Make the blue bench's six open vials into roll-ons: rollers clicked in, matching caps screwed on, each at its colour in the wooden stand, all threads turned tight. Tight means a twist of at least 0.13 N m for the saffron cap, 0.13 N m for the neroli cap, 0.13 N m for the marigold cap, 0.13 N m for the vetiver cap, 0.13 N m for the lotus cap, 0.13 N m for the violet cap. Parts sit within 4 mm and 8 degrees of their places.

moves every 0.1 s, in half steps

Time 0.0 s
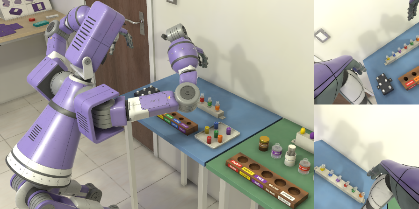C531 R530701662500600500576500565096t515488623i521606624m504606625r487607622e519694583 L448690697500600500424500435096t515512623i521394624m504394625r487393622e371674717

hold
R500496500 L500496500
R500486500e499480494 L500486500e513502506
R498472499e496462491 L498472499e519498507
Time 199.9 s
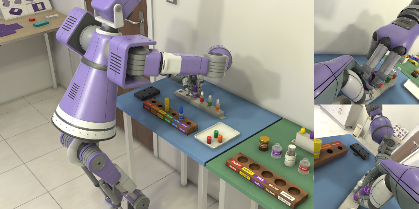C531 R537744695500600500417500556019t515530623i524564625m505564624r490543556e546676615 L536754697525553419404500471014t516469624i524441625m506440625r490457556e430709726

R499498502500412500500e461504595
R500500500500440500500
R500498500500470500500
R500502500
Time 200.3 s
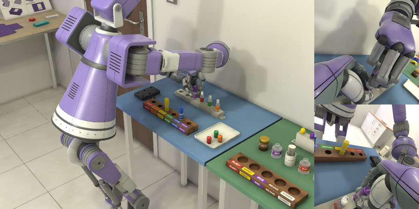C531 R536744695499600500401499515019t515530623i524563625m505564624r490543556e540677629 L536754697525553419404500471014t515469624i524441625m507440625r490457556e430709726

hold
R500500500500500497500t500498501i500502501m501501501r500499502
R500500500t500502501i500497501m501497501r500497511
hold
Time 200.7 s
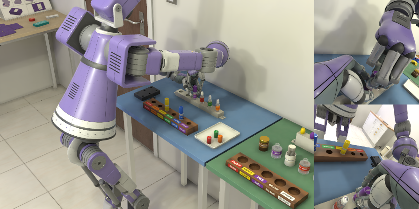C531 R536744695500600500401500514020t515529624i524564626m506564625r490541559e540677629 L536754696525553419404500471014t515469624i524441625m507440625r490457556e430709726

Rt500504500i500495500m500496500
Rt500501500i500498499m500499500
Rt501508498i499495498m500496498r500501499
Rt502516495i498492497m500493497r500500497
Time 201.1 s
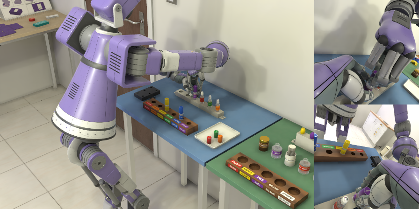C531 R536744695500600500401500514015t515531624i524561625m506562625r490540566e540677629 L536754697525553419404500471014t515469624i524440625m507439625r490457556e430709726

Rt502518494i498491497m500492496
Rt501516495r500500497
Ri499491497m499491497r500500497
Rm499492497r500500497
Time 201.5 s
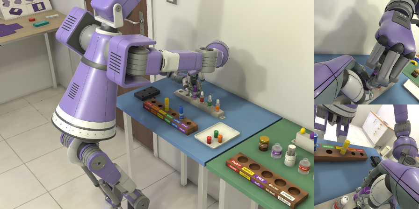C531 R537744695500600500401500514012t515533624i524560625m506561625r490540562e540677629 L536754697525553419404500471014t515469624i524440625m507439625r490457556e430709726

R500500500500514500500r500500497
R502500501500538500500
R503500500500566500500r500501497 Lt501489497
R501502498500592500500t502517494m500491496e539486408
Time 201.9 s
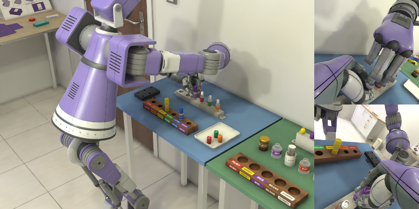C531 R537744695500600500408500538012t515533624i524559625m506561625r490540559e544677621 L536754697525553419404500471014t515468624i524440625m507439625r490457556e430709726

R501502498500600500500t503519493i498490497m500490496r500501498
R500500497501598498500t503522492i497489496m500489495r500501498e527458426
R501500498501590498500t503522491i497488496m500488495e518442453
R501502498503574500500r500501499
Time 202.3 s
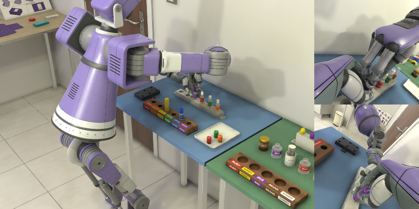C531 R537744695501600499451501587011t515534624i524559625m506561625r490542556e549669607 L536754696525553419404500471014t515468624i524440625m507439625r490457556e430709726

R500502497502562501500r500501499
R500502497502554501500e503464497
R497502497499552502500e502500488
R497502497499562502500t502519493i498489496m499488495e501538480
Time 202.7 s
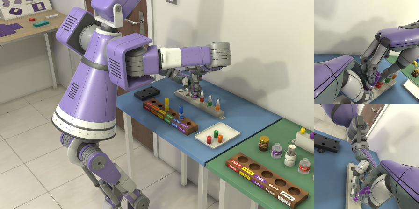C531 R536744695500600500490500599011t515534623i524560625m507561625r490543555e550662605 L536754696524553419404500471014t515468624i524440625m507439625r490457556e430709726

R500502500500576500500t502522492i497488496m499487494
R502502501501586498500t502521492
R502502501501598498500
R502502501500606497500t503520492m499488494e484544549
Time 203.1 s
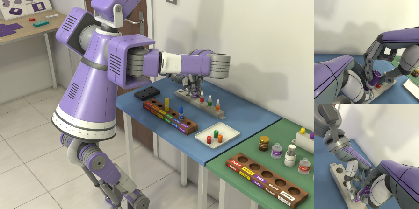C531 R536744695500600500547500588011t515534624i524559625m506561625r490543555e549673605 L536754696525553419404500471014t515468624i524440625m507439625r490457556e430709726

R502502501500610497500
R502502501500610497500e470534581
R500502500500612500500
R500500500500614500500t502522492e455534587
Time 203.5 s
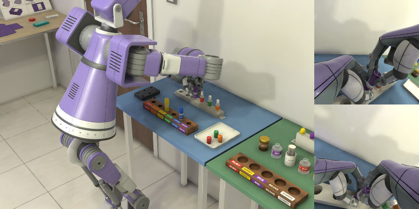C531 R536744695500600501595500530011t515534623i523559625m505561625r490543555e543681620 L536754696525553419404500471014t515468624i524440625m507439625r490457556e430709726

R500502500498612499500
R500502500498608499500e453506583
R498502499498596499500e463480573
R501500498498574499500e473470555
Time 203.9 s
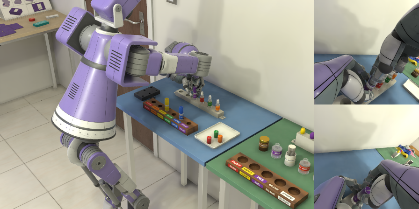C531 R536744695500600500590500457011t515534624i523559625m505561625r490543555e534683636 L536754696525553419404500471014t515469624i524440625m507439625r490457556e430709726

R501500498498542499500
Rt502521492
Rt502520493i498490496m501490496
Rt502521492i498489496m501489495
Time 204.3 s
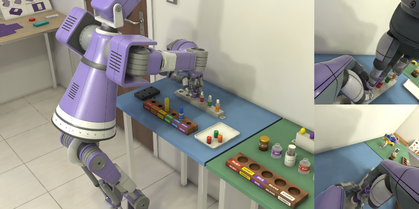C531 R536744695501600500581499441011t515534624i523559625m505561625r490543555e532681640 L536754696525553419404500471014t515469624i524440625m507439625r490457556e430709726

Rt501514495i499493497m500493497
Rt500503499i500498499m499498499 Lt502489497i498507497
R500500500500496500500t500499500i500501500m499500500
R500500500500492500500t500499500i499502500m499501500
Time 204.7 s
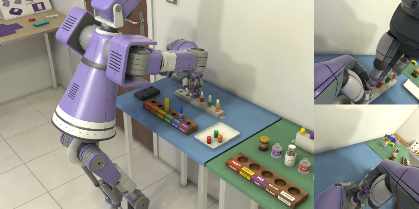C531 R536744695501600500581499442014t514532624i524560625m505561625r490543555e532681640 L536754696525553419404500471014t515469624i523441625m507439625r490457556e430709726

R500500500500482500500t500499500i499502500m500502500
R500500500500464500500t500499500i500502500m500503500
R500500500500444500500t500498500i500503500e530478470
R501500498500418500500i500502500m500501500
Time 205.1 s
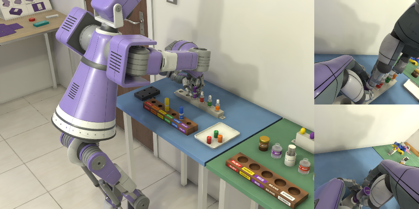C531 R536744695501600500593499463019t515530624i523563625m505564625r490543555e535679636 L536754697525553419404500471014t516469624i523441625m507440625r490457556e430709726

R501500498500396500500i500501500e548462436
R501498498500388500500
R500498500499388502500e543460419
R498502499499388502500i500501500r500499503
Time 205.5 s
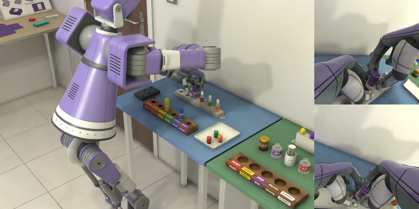C531 R536744695501600499593499537020t515529624i523564625m505564625r490543555e545671622 L536754697525553419404500471014t516469624i523441625m507440625r490457556e430709726

R500500500499388502500m501501500r500499505e531464422
R501500498500386500500r500499506
R503498500500394503500r500499505e515454450
R502500501500412503500
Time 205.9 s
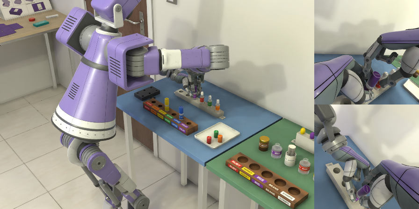C531 R536745694501600499539501592022t515529624i523566626m506565625r490541561e550664608 L536754696525553419404500471014t516469624i523441625m507440625r490457556e430709726

R500498503500428503500r500499502e499444504
R499502502500434503500
R503498503502444501500 Lt501488497i499505499m499505498
R506498502501460498500e490460528
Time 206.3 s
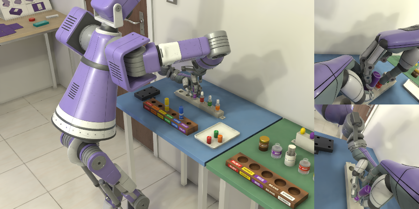C531 R536745695500600499493501600022t515529624i523566626m506565625r490540563e548651613 L536754696525553419404500471014t516469624i523441625m506440625r490457556e430709726

R505496504501466498500
R500500500500468500500
R500500500499466502500
R500500500499468502500e507566472
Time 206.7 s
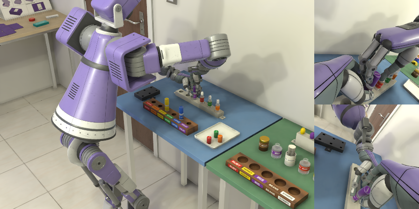C531 R537744695501600500470501595022t515529624i523565625m506565625r490540563e549657610 L536754697525553419404500471014t516469624i523440625m506440625r490457556e430709726

R500500500500466500500r500500502
R501500498500448500500e495572496
R502500501500420500500r500500502 Lt500489497i499507498
R500502500500408500500
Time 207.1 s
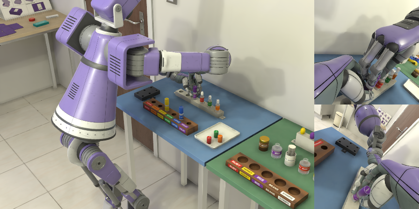C531 R537744695501600499438501578022t515529624i523565625m506565625r490540565e549671609 L536754696525553419404500471014t515469624i523440625m506440625r490457556e430709726

R499500502500412500500
R499500502500436500500
R500500500500468500500
hold
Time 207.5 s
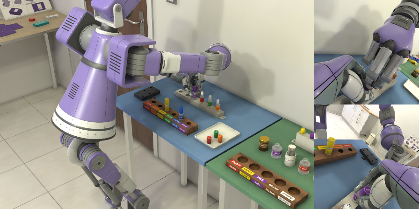C531 R537744695500600500410500543022t515529624i523565625m506565625r490540566e545676620 L536754697525553419404500471014t515469624i523441625m506440625r490457556e430709726

hold
R500500500
R499500502t500504500i500495500m500495500
hold
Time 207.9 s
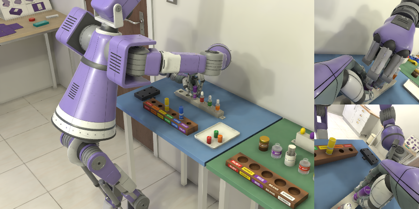C531 R537744695501600500409500543020t515529624i523564626m506565625r490540566e545676620 L536754697525553419404500471014t515469624i523440625m506440625r490457556e430709726

R499500502i500495500m500495500
Rt500499500i500499499m500499499
R502500501500512500500t501509497i499495498m500496498r500500499
R503502500500534500500t502519494i499491497m500492496r500500497
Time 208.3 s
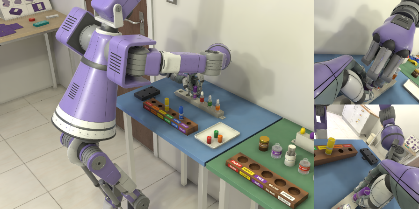C531 R536744696501600500411501545016t515531624i524561625m506562625r490540566e545676619 L536754697525553419404500471014t515469624i523440625m506440625r490457556e430709726

R503502497500560500500t503525491i498488496m499489495e522482445
R503502497500580500500t503522492i498488496m499489495r500500497
R501500498500584500500t503522492i498488496m499488495r500500497
R501500498501576498500t503521492i498487496e514450465 Lt499489497
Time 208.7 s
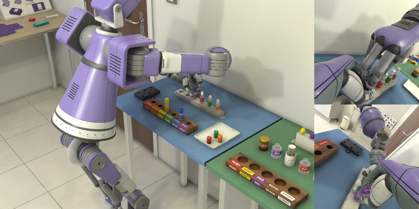C531 R537744695501600499443501582011t515534623i524560625m505561625r490540562e549671608 L536754697525553419404500471014t515468624i523440626m506439625r490457556e430709726

R500500500501566498500r500500497e509432489
R500500497502558501500r500501497
R497502497502556501500e502462501
R498502499499554502500e502504488
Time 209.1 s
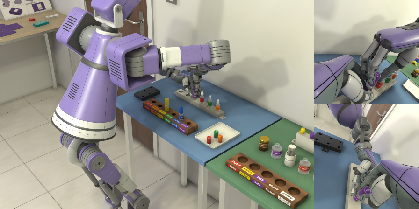C531 R536744695501600500482500598011t515534624i525560625m505561625r490541558e550660607 L536754696525553419404500471014t514468624i523440626m506439625r490457556e430709726

R500502500500552500500t503519493i497490496m500490496r500501498e502542476
R501502498500564500500t503521491i497489495m500489495
R503502500500582500500i497488495
R502500501501588498500r500501499
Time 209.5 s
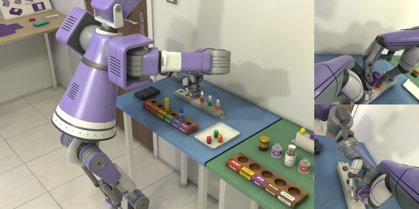C531 R536744695500600499527501596011t515534623i524560625m505561625r490542556e550669604 L536754696525553419404500471014t514468624i523440626m506439625r490457556e430709726

R502500501501586498500
R502500501501560498500
R502500501501528498500t503520493i497488496
Rt503514496i498491497m501492497
